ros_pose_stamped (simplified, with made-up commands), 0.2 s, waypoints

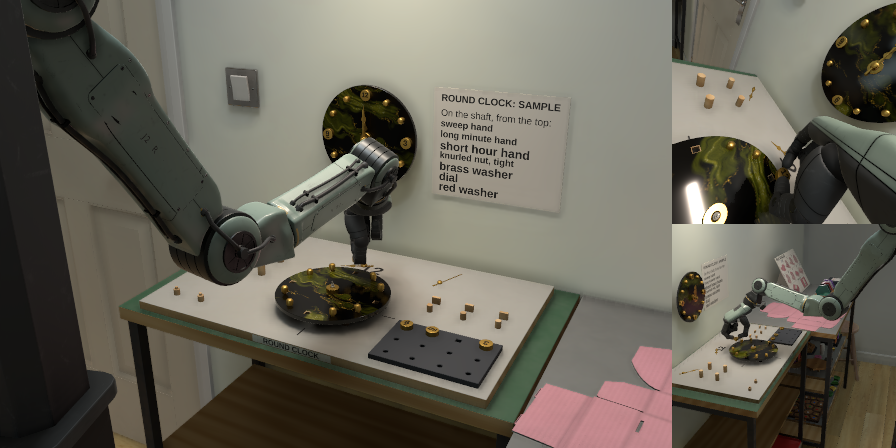R 676 -205 925, 0 0 -100, 97 26 0, 7, tips 22 37 129, 25 72 131, 8 54 76, -13 51 67. Base. Camera -572 -467 1517, 90 22 -38, 23 -97 -2
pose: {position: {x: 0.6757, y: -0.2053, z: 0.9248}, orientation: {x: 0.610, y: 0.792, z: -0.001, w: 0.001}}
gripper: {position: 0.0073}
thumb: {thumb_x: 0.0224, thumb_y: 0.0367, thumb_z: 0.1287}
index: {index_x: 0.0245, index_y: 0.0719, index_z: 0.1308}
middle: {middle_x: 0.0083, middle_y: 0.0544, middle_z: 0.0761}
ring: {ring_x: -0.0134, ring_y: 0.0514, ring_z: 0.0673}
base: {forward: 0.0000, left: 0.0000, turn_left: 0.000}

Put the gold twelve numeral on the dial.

pose: {position: {x: 0.6804, y: -0.2004, z: 0.9178}, orientation: {x: 0.584, y: 0.811, z: 0.001, w: 0.002}}
gripper: {position: 0.0000}
thumb: {thumb_x: 0.0226, thumb_y: 0.0407, thumb_z: 0.1267}
index: {index_x: 0.0249, index_y: 0.0674, index_z: 0.1288}
middle: {middle_x: 0.0083, middle_y: 0.0545, middle_z: 0.0759}
ring: {ring_x: -0.0135, ring_y: 0.0514, ring_z: 0.0673}
